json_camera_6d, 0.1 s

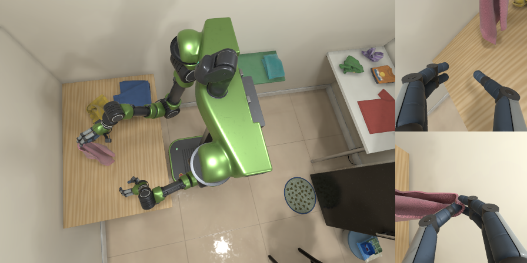R -557 53 998, -81 58 -7, -5 -19 -98, 0, tips 0 -7 145, 12 3 146, -12 4 147. L -415 318 1205, -85 7 51, 40 -55 74, 46, tips 0 32 146, 12 -31 147, -12 -31 147. Base. Camera 1524, 9 -29 -95
{"right": {"position": [-0.557, 0.053, 0.998], "rotation": [0.579, 0.794, -0.186, -0.054, -0.190, -0.980], "gripper": 0.000, "thumb": [0.000, -0.007, 0.145], "index": [0.012, 0.003, 0.146], "middle": [-0.012, 0.004, 0.147]}, "left": {"position": [-0.415, 0.318, 1.205], "rotation": [-0.334, -0.835, -0.437, 0.398, -0.546, 0.737], "gripper": 0.046, "thumb": [0.000, 0.032, 0.146], "index": [0.012, -0.031, 0.147], "middle": [-0.012, -0.031, 0.147]}, "base": [0.000, 0.000, 0.000]}

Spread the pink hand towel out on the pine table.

{"right": {"position": [-0.558, 0.056, 1.008], "rotation": [0.579, 0.795, -0.180, -0.067, -0.174, -0.982], "gripper": 0.000, "thumb": [0.000, 0.024, 0.124], "index": [0.012, -0.021, 0.132], "middle": [-0.012, -0.022, 0.131]}, "left": {"position": [-0.437, 0.286, 1.206], "rotation": [-0.289, -0.729, -0.621, 0.304, -0.685, 0.662], "gripper": 0.046, "thumb": [0.000, 0.032, 0.146], "index": [0.012, -0.031, 0.147], "middle": [-0.012, -0.031, 0.147]}, "base": [0.000, 0.000, 0.000]}
